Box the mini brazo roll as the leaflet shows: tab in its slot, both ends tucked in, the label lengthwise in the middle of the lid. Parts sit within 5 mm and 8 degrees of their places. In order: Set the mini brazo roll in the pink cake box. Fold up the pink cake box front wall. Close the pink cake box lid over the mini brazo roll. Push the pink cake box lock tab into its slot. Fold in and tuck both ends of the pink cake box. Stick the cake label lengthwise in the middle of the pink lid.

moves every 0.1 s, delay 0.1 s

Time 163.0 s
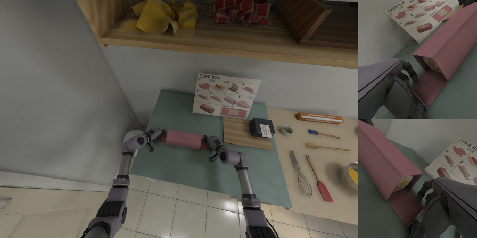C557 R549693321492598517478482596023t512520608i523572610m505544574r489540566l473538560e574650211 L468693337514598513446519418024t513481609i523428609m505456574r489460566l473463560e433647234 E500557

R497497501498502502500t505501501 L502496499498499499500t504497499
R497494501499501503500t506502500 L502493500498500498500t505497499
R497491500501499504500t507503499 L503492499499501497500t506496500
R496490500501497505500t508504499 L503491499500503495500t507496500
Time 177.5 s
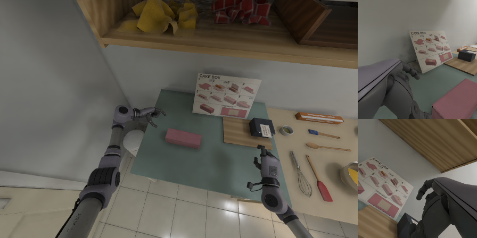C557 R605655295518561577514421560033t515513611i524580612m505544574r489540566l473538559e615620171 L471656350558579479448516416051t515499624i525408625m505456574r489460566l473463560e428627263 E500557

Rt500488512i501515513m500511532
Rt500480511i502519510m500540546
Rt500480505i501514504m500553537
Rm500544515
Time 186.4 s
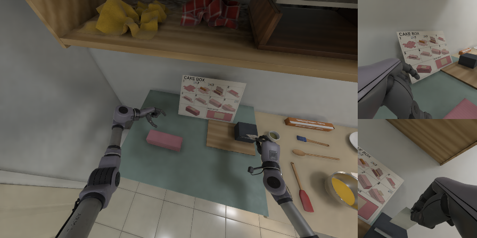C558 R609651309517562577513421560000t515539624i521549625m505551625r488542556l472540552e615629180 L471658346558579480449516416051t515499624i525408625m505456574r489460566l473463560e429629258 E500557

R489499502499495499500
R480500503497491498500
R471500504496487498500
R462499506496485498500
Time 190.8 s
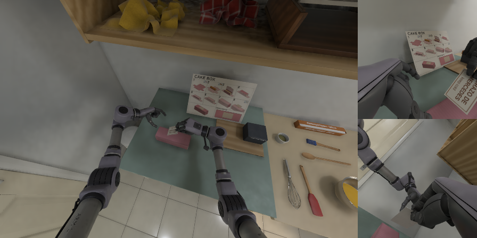C558 R497652330425561524442421519000t515539624i521549625m505552625r488543556l472540551e552648240 L469660351559579480449516415051t515499624i525408625m505456574r489460566l473463560e427630263 E500557

R498504501499501500500 L501502500
R496509502498503500500 L504504499
R494516502497505501500 L507507498
R492521503497506501500 L509510498
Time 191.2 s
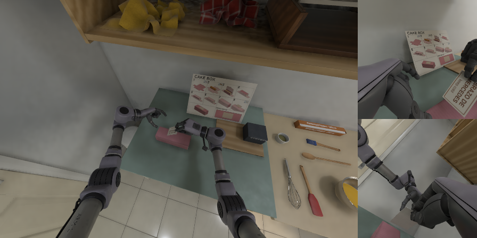C558 R496654331425562525442421522000t515539624i521549625m505552625r488543556l472540551e551648239 L470661351559579480449516415051t515499624i525408625m505456574r489460566l473463560e427630263 E500557

R494520503498504501500 L510511498
R497514501 L510510498
R499509501 L508508498
R499506500 L505506499
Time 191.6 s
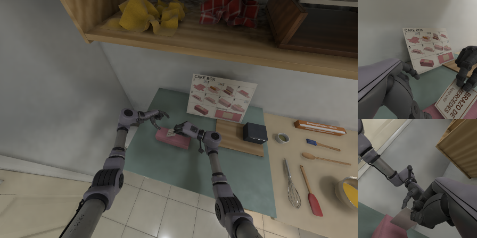C558 R494662332426561527445421527000t515539624i521549625m505552625r488543556l472540551e548649238 L474665350559579480449516415051t515499624i525408625m505456574r489460566l473463560e430632262 E500557

R499503500
L500500500
hold
hold
hold
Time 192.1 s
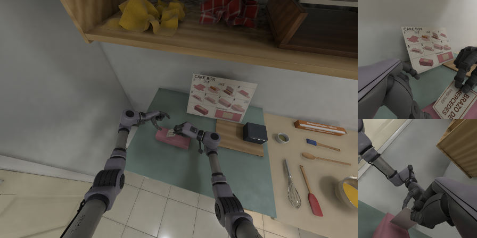C558 R494663332426561527445421527000t515540624i521549625m505552625r488543556l472540551e548649238 L475666350559579480449516415051t515499624i525408625m505456574r489460566l473463560e431632261 E500557

hold
R501500500
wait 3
R499502501500501500500
R499504501 L501501500
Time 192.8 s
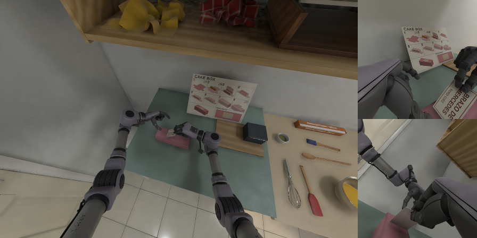C558 R494663332426561527445421527000t515540624i521549625m505552625r488543556l472540551e548649238 L475666350559579480449516415051t515499624i525408625m505456574r489460566l473463560e431632261 E500557

R501506499500501500500t502516494i500496498 L502501499
R505508498 L503502499
R508512497 L503502499
R507513498 L503502499
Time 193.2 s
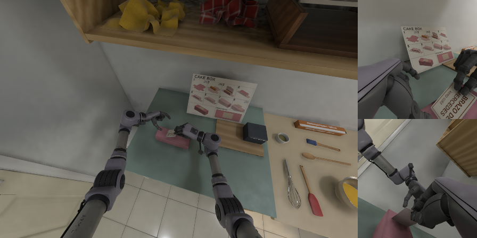C558 R495666332426561528445421528000t515540624i521549625m505552625r488543556l472540551e549649237 L476667349559579480449516415051t515499624i525408625m505456574r489460566l473463560e431633261 E500557

R506513498 L503502499
R505513498 L503502499500501500500
R504510499
R502507500 L502500500
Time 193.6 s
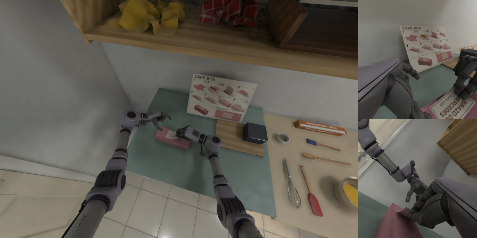C558 R498672331426561528445421528000t515540624i521549625m505552625r488543556l472540551e550649237 L477668349558578479449516416051t515499624i525408625m505456574r489460566l473463560e432633261 E500557

hold
hold
hold
L503501499
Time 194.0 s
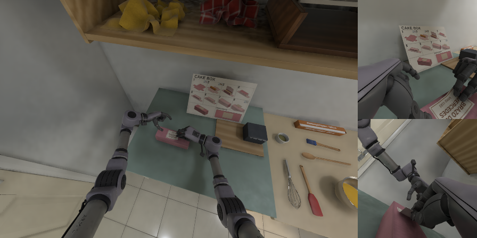C558 R498673331426561528445421528000t515540624i521549625m505552625r488543556l472540551e551649237 L477668349558579479449516416051t515499624i525408625m505456574r489460566l473463560e432633261 E500557

L508503497
L515506495
R500501500 L519509493
L518509493
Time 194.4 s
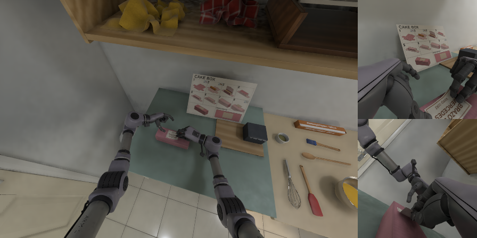C558 R498673331426562528445421528000t515540624i521549625m505552625r488543556l472540551e551649237 L482670347558579479449516416051t515499624i525408625m505456574r489460566l473463560e434634260 E500557

L514509495500499500500
L508509498
L503508499
L500507500
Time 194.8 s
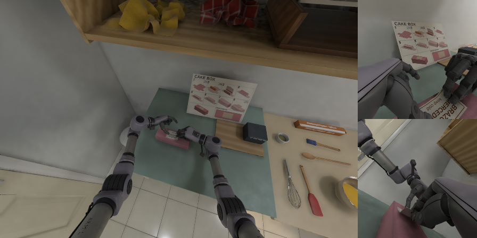C558 R498673331426562528445421528000t515540624i521549625m505552625r488543556l472540551e551649237 L487674345559579480449516415051t515499624i525408625m505456574r489460566l473463560e438637258 E500557

Rt503513496i500498500m500497499 L500506500
Rt501504499i500499500m500499500
Rt500499500i500499500m500500499
Ri500499500m500500499 Lt499500501
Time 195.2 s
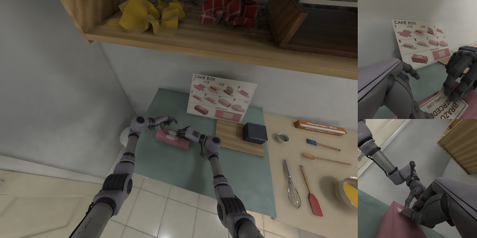C558 R498673331426561528445421527000t515540624i521551626m505553625r488543556l472540551e551649237 L487675346558579480449516415052t516499624i525408625m505456574r489460566l473463560e438636258 E500557

Rt500499500i500501500m500501500
R500499500t500499500
Rt500497500i500503501m500503500
Rt500492500i501507501m500507500r500499503l500499502
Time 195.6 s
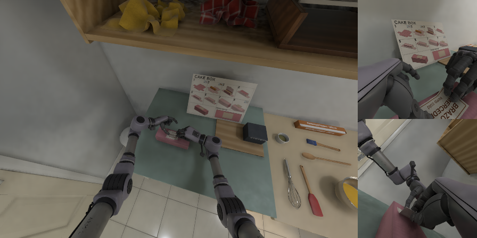C558 R498673331426561528445421528000t515538625i521551626m505553625r488543556l472540551e551649237 L487675346558579480449516415052t516499625i525408625m505456574r489460566l473463560e438636258 E500557

Rt500491499i501510500m500507500r500498506l501498505
Rt500492500i501509500r500497507l500498506
Rt501495499r500498506l500499505
Ri500501499l500500504
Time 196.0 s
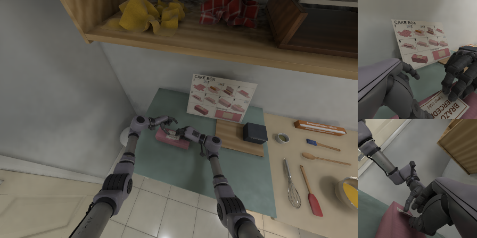C558 R498673331426561528445421527018t514528624i522562627m505561625r489540563l473538556e551649237 L487675346558579480449516415052t516499625i525408625m505456574r489460566l473463560e438636258 E500557

Rt501499500r500500502 Lt498500499
Rt500501500
R501500499t500502501r500500501 L500502499
R503500499
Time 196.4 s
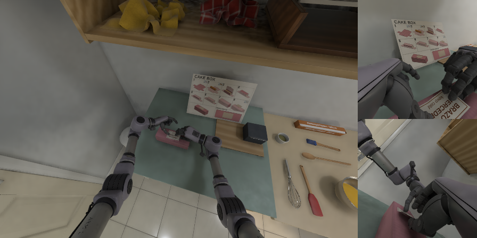C558 R498673331426561528445421528018t515527624i522561626m505561625r489540565l473538559e550649237 L487675346558579480449516415052t516499624i525408625m505456574r489460566l473463560e438636258 E500557

R505500498t500502501 Lt497500500
R507500497
R510500497t499501500
R512500496
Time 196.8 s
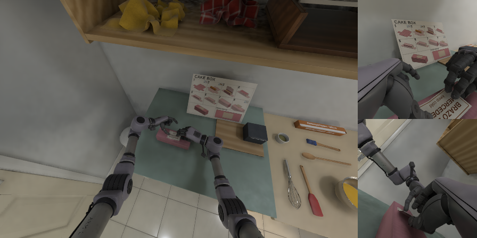C558 R500673330426561528445421528016t516530625i522561626m505561625r489540566l473538559e552650236 L487675346559578480449516415051t516498624i525408625m505456574r489460566l473463560e438637258 E500557

R513499496t499501499 Lt496501500
R514499495
R514500495 Lt497502500
R511500496 Lt497502500
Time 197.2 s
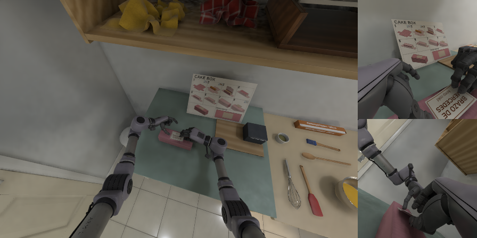C558 R506673328426562528445421528015t515531624i522561626m505561625r489540566l473538559e555650234 L487675346559578480449516415051t515498624i525408625m505456574r489460566l473463560e438637258 E500557

R508500497
R505500498
hold
Lt497502499
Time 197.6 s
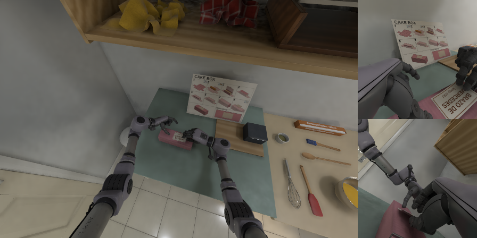C558 R509673327426562528445421527015t515531624i522561626m505561625r489540566l473538559e558651233 L487675346559578480449516415051t515498625i525408625m505456574r489460566l473463560e438636258 E500557

R499500500
Rt500499501 Lt496503499
hold
hold
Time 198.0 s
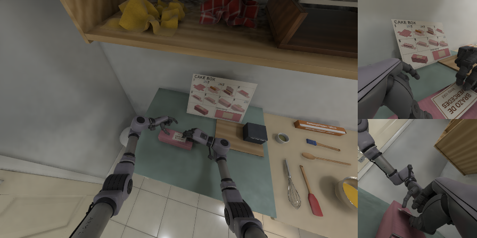C558 R509673327426561528445421528015t515530625i522561626m505561625r489540566l473538559e558651233 L487675346559578480449516415051t515499624i525408625m505456574r489460566l473463560e438637258 E500557

Rt501500500
hold
Rt500505500i500497500m500498501 Lt496503499
R499501500t500504499i500498499m500500501
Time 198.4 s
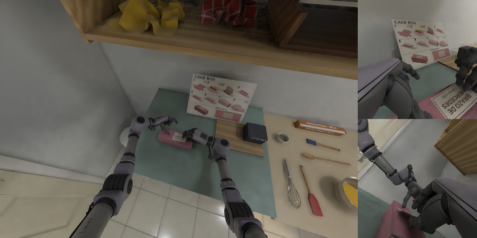C558 R509673327426561528445421528015t515530625i522561626m505561625r489540566l473538559e558651233 L487675346559578480449516415051t515499624i525408625m505456574r489460566l473463560e438637258 E500557

Rt500507498i500497499m500498499r500500498l500500499
Rt501507498i500497499m500498498r500500497l500500497 Lt497503500
R499500500t501506498r500500497
Ri500497499m500498499r500500497l500500498
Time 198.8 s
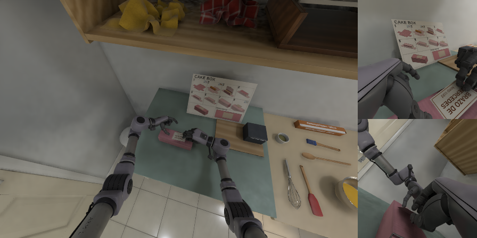C558 R509673327426561528445421528004t516539623i521557625m505559624r489540564l473538557e557651233 L487675346559578480449516415052t515499624i525408625m505456574r489460566l473463560e438637258 E500557

Rt500502500r500500497l500500498
Rt500501500r500500497l500500498
Rm500499500r500500497l500500498 Lt497504499
Rt500502499i500499500r500501497l500501498
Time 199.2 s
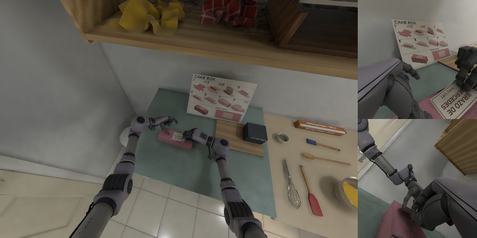C558 R508673327426561528445421528000t516541622i521555624m505557623r489540560l473538555e557651233 L487675346559578480449516415051t515499625i525408625m505456574r489460566l473463560e438637258 E500557

Rm500499500l500501498
R499497500r500501498l500501498
R498493500i500498500r500501499l500501498
R496490501r500501499
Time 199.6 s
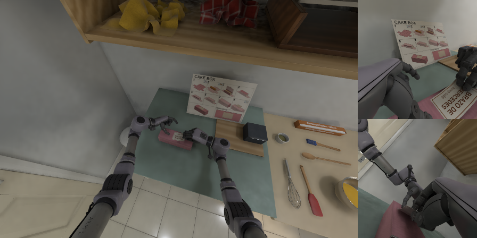C558 R508672328426561528445421527000t516541622i521555624m505556624r488541557l473539552e557651233 L487675346559578480449516415052t515499624i525408625m505456574r489460566l473463560e438637258 E500557

R494488501m500499500r500501499l500501499 Lt497503500
R493487502t500502500r500501499
R493486502
R493487502m500499500
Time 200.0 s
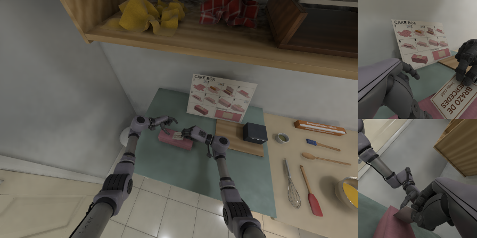C558 R506667328426562528445421528000t516541622i521554624m505556624r488543556l472540551e556651233 L487675346559578480449516415052t515499625i525408625m505456574r489460566l473463560e438636258 E500557

R494488502t500503499i500498499
R496490501 Lt497503499
R497493500m500498499
hold
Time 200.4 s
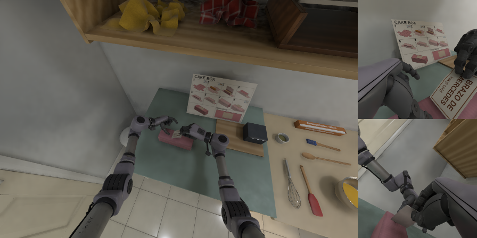C558 R503662329426562528445421528000t516542622i521554624m505556624r488543556l472540551e555651234 L487675346559578480449516415052t515500625i525408625m505456574r489460566l473463560e438636258 E500557

hold
R500500500m500499500
hold
L499501499
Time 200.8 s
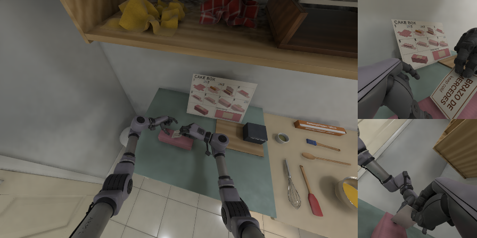C558 R503661329426562528445421528000t516542622i521554624m505555624r488543556l472540551e555651234 L487675346559578480449516415052t515500624i525408625m505456574r489460566l473463560e438636258 E500557

R499500501 L499496500500501500500
R497501502501499500500 L496491501t498502499
R495501503501498500500 L490485504501501500500t501499500
R494502503501498499500 L486484506t502498500
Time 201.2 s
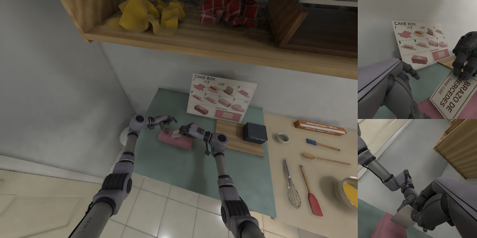C558 R502662330426561528445421526000t516542622i521554624m505555624r488543556l472540551e554650235 L486673346558579479449516416054t512502624i525408625m505456574r489460566l473463560e438636258 E500557

R492503503 L486486506
R491504503 L489491504
R493504503 L495496501t501499500
R496502501
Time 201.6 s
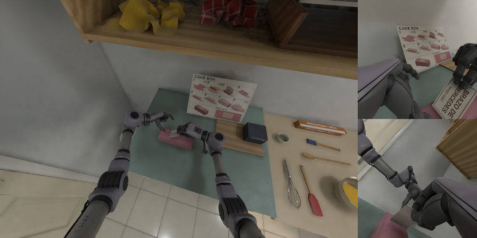C558 R499663331426562527444421525000t516542622i521554624m505555624r488543556l472540551e552649237 L481667348558579479448516416052t514500624i525408625m505456574r489460566l473463560e434634260 E500557

R499501500
L500500500
hold
Rt501503499
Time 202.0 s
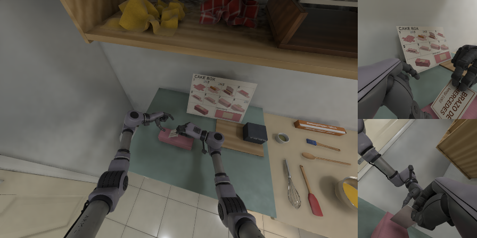C558 R498663331426562527444421525000t516542622i521554624m505555624r488543556l472540551e551649237 L481667348558579479448516416051t515499624i525408625m505456574r489460566l473463560e434634260 E500557

R500501500
R499503500 L501501500
R500505500 L502502499
R502507500 L504502498
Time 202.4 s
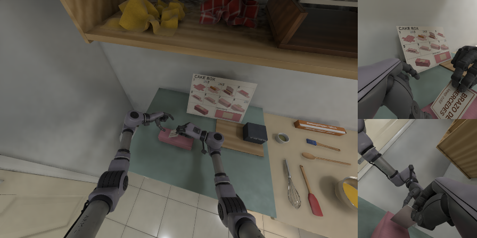C558 R498664331426562527444421525000t516542622i521554624m505555624r488543556l472540551e551649237 L481668348558579479448516416051t515499624i525408625m505456574r489460566l473463560e434634260 E500557

R505509499 L505502498
R507511498 L505503498
R507512497 L505503498
R506513497 L505503498
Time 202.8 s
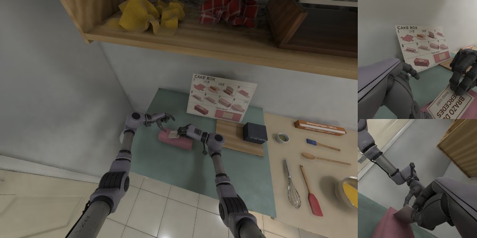C558 R500668331426562527444421525000t516542622i521554624m505555624r488543556l472540551e552649237 L483669347558579479448516416051t515499624i525408625m505456574r489460566l473463560e435635260 E500557

R505512498 L504503499
R503509500 L503502499
R501505500
hold
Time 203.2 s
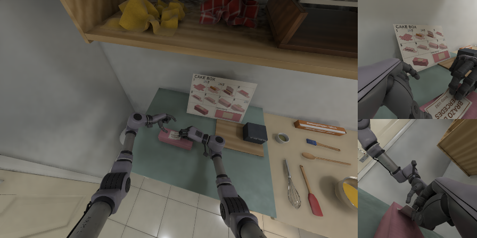C558 R502673330426562527444421525000t516542622i521554624m505555624r488543556l472540551e553649237 L485670346558579479448516416051t515499624i525408625m505456574r489460566l473463560e436635259 E500557

hold
hold
L503501499
R501501499 L507503498
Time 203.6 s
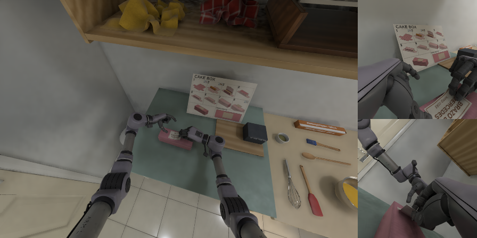C558 R502673330426562527444421525000t516542622i521554624m505555624r488543556l472540551e554649237 L485670346558579479448516416051t515499624i525408625m505456574r489460566l473463560e437635259 E500557

R501501498 L512505496
R501501498t500502499 L515507494
L512508495
L506508497
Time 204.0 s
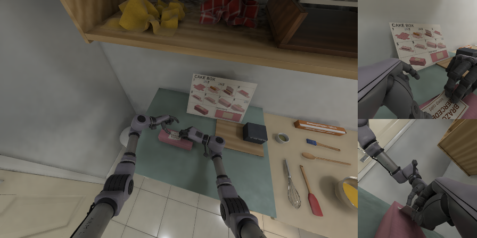C558 R502674330426562527443421525000t516541622i521554624m505555624r488543556l472540551e554649237 L490672345558579479448516416051t515499624i525408625m505456574r489460566l473463560e439637257 E500557

L503507499
L501507500
Rt501503500 L500506500
Rt501502500 L500505500
